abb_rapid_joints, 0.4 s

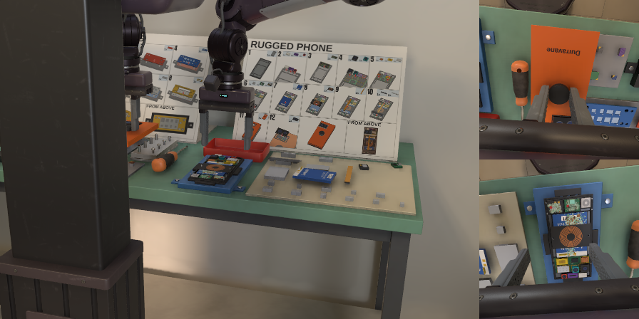R joints 64 26 -94 93 -75 -24 154, 409 -74 934, 0 0 -100, 1 100 0, 84. L joints 71 41 -100 102 -70 -19 149, 412 159 952, 0 0 -100, 0 100 0, 28. Torso joints 910. Base. Camera -723 -377 1283, 92 22 -31, 24 -97 2
T_ROB_R: MoveAbsJ [64.2,26.4,-93.9,92.7,-74.8,-23.8,154.3], vmax, fine, tool0;
T_ROB_R: g_MoveTo 84.3;
T_ROB_L: MoveAbsJ [71.3,40.8,-100.0,101.6,-70.5,-18.6,149.0], vmax, fine, tool0;
T_ROB_L: g_MoveTo 28.1;
Set_torso [909.9];
Set_base [0.0,0.0,0.0];

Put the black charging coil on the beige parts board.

T_ROB_R: MoveAbsJ [64.2,22.1,-95.0,89.8,-74.5,-23.8,156.0], vmax, fine, tool0;
T_ROB_L: MoveAbsJ [71.2,40.7,-100.1,101.5,-70.3,-18.7,148.9], vmax, fine, tool0;
T_ROB_L: g_MoveTo 0.1;
Set_torso [911.0];
Set_base [-0.2,0.0,0.0];
